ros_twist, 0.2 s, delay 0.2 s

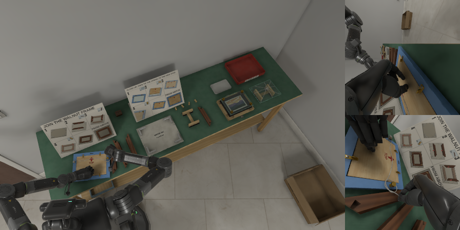R 424 -228 38, 16 -14 -98, 78 62 4, 0, tips 15 43 125, 17 52 126, 6 45 63, -10 42 56, -22 42 51. L 386 -44 27, 58 -30 -76, 46 89 0, 5, tips 15 -32 124, 15 -61 126, 6 -44 74, -10 -40 66, -21 -39 59. Base. Camera -244 -359 1709, 41 -21 -89, -43 -90 1

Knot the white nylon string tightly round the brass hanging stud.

right_twist: {linear: {x: -0.020, y: -0.016, z: 0.000}, angular: {x: 0.01, y: 0.15, z: -0.14}}
right_gripper: {position: 0.000}
right_thumb: {thumb_x: 0.000, thumb_y: 0.000, thumb_z: 0.000}
right_index: {index_x: 0.000, index_y: 0.000, index_z: 0.000}
right_middle: {middle_x: 0.000, middle_y: 0.000, middle_z: 0.000}
right_ring: {ring_x: 0.000, ring_y: 0.000, ring_z: 0.000}
right_little: {little_x: 0.000, little_y: 0.000, little_z: 0.000}
left_twist: {linear: {x: 0.000, y: 0.000, z: 0.000}, angular: {x: 0.00, y: 0.00, z: 0.00}}
left_gripper: {position: 0.009}
left_thumb: {thumb_x: 0.000, thumb_y: 0.000, thumb_z: 0.000}
left_index: {index_x: 0.000, index_y: 0.000, index_z: 0.000}
left_middle: {middle_x: 0.000, middle_y: 0.000, middle_z: 0.000}
left_ring: {ring_x: 0.000, ring_y: 0.000, ring_z: 0.000}
left_little: {little_x: 0.000, little_y: 0.000, little_z: 0.000}
cmd_vel: {linear: {x: 0.000, y: 0.000}, angular: {z: 0.00}}
